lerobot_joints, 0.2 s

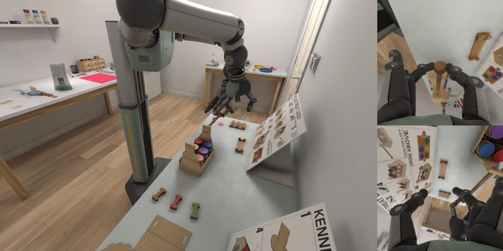R joints 117 64 -120 117 -60 5 -38, 523 -280 261, 24 24 -94, -97 2 -24, 51, tips 0 -35 145, 23 102 129, 0 33 147, -23 103 129. L joints 84 9 -99 92 -64 2 -28, 449 -102 144, -11 -28 -95, 94 -35 0, 18, tips 0 19 143, 23 -84 143, 0 -17 145, -23 -77 145. Torso joints 819. Base. Camera 421 -958 566, -15 85 -51, 98 18 2
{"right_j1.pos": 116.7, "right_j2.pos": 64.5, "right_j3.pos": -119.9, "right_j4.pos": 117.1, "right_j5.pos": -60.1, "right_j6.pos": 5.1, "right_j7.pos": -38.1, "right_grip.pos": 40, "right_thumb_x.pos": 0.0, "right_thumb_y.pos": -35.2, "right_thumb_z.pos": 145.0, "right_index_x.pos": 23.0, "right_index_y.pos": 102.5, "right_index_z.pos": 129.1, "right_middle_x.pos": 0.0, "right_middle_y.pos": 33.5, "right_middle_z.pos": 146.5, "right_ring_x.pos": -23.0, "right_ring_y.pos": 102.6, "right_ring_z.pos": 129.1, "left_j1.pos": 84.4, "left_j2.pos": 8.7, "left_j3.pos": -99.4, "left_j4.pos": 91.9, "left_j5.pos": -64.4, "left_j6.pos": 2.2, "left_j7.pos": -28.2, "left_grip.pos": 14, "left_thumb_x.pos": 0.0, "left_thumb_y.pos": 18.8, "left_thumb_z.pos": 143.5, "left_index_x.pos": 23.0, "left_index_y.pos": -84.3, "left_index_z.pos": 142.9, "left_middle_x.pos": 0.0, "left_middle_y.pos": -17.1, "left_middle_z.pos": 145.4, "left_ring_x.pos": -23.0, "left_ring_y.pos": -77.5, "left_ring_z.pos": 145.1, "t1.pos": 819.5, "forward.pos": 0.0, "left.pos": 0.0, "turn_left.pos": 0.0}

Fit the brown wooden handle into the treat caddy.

{"right_j1.pos": 116.8, "right_j2.pos": 64.5, "right_j3.pos": -119.9, "right_j4.pos": 117.1, "right_j5.pos": -60.1, "right_j6.pos": 5.1, "right_j7.pos": -38.1, "right_grip.pos": 41, "right_thumb_x.pos": 0.0, "right_thumb_y.pos": -35.6, "right_thumb_z.pos": 145.1, "right_index_x.pos": 23.0, "right_index_y.pos": 103.2, "right_index_z.pos": 128.3, "right_middle_x.pos": 0.0, "right_middle_y.pos": 33.8, "right_middle_z.pos": 146.6, "right_ring_x.pos": -23.0, "right_ring_y.pos": 102.9, "right_ring_z.pos": 128.8, "left_j1.pos": 84.8, "left_j2.pos": 9.5, "left_j3.pos": -100.1, "left_j4.pos": 93.1, "left_j5.pos": -63.6, "left_j6.pos": 1.9, "left_j7.pos": -26.2, "left_grip.pos": 3, "left_thumb_x.pos": 0.0, "left_thumb_y.pos": -10.3, "left_thumb_z.pos": 128.2, "left_index_x.pos": 23.0, "left_index_y.pos": -88.6, "left_index_z.pos": 140.0, "left_middle_x.pos": 0.0, "left_middle_y.pos": 24.2, "left_middle_z.pos": 120.3, "left_ring_x.pos": -23.0, "left_ring_y.pos": -77.1, "left_ring_z.pos": 145.3, "t1.pos": 819.2, "forward.pos": 0.1, "left.pos": 0.1, "turn_left.pos": 0.0}
